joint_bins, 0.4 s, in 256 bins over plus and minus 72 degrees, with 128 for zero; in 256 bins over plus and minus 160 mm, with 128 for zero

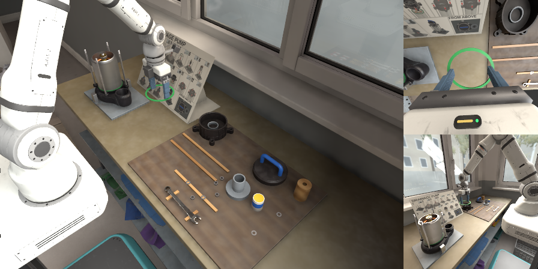R joints -17 28 111 0 40 17, 533 140 187, 1 0 -100, -1 -100 0, 79. Torso joints 563. Base. Camera 45 -650 809, 49 55 -68, 74 -67 -1

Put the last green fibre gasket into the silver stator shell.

108 128 112 128 143 148 193 128 128 128 128
